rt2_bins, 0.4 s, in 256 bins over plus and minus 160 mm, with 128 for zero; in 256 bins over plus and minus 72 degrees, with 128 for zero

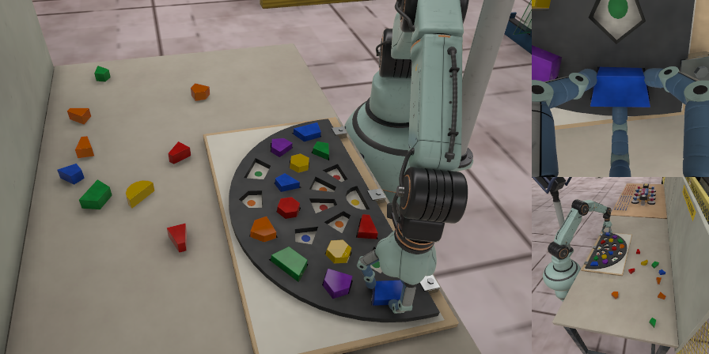R 242 536 44, 0 -4 -100, -77 64 -2, 46, tips 0 -35 146, 31 17 146, -21 11 146. Base. Camera 583 918 742, -19 -70 -69, -97 24 2

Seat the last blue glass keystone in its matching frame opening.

0 128 128 128 128 128 128 169 128 119 130 138 134 131 120 133 131 128 128 128
